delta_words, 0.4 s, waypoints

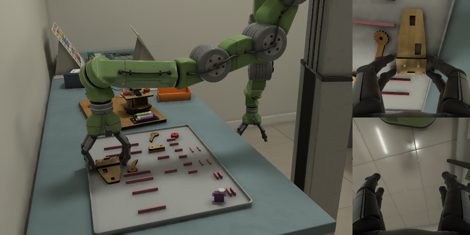R 362 794 1721, 0 100 0, -100 0 -6, 126, tips 18 -74 147, 18 74 147, -18 74 147, -18 -74 147. L -211 475 909, -1 100 0, -95 -1 -32, 70, tips 18 43 146, 18 -43 147, -18 -43 146, -18 43 147. Base. Camera 1314, -1 36 93, 100 3 0

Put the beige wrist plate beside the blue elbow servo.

R right 0t500500500i500500500m500500500r500500500 L right 0 tipaway 0 close 27t500482498i500525496m500525497r500475496 B500500500
